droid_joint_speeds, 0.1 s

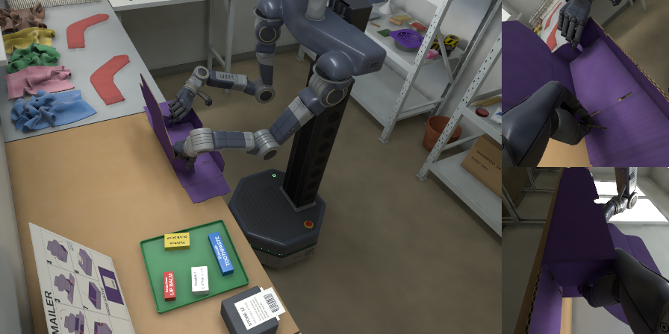R joints 29 0 -17 104 68 -58 -119, 525 -137 50, 86 10 -50, 10 93 36, 0, tips 17 45 122, 22 57 120, 6 44 75, -10 40 66, -21 39 60. L joints -6 45 15 72 29 -111 -78, 540 114 47, 4 0 -100, -9 100 0, 0, tips 7 -35 123, 19 -40 121, 6 -45 63, -10 -43 56, -22 -42 51. Torso joints 533. Base. Camera 884 1059 1087, -38 -59 -72, -89 45 10

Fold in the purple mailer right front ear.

[0.00, -0.05, 0.01, -0.13, 0.10, 0.05, -0.20, 1.00, 0.000, 0.000, 0.000, 0.000, 0.000, 0.000, 0.000, 0.000, 0.000, 0.000, 0.000, 0.000, 0.000, 0.000, 0.000, 0.00, 0.01, 0.00, -0.01, 0.00, 0.01, 0.00, 1.00, 0.000, 0.000, 0.000, 0.000, 0.000, 0.000, 0.000, 0.000, 0.000, 0.000, 0.000, 0.000, 0.000, 0.000, 0.000, 0.000, 0.000, 0.000, 0.00]
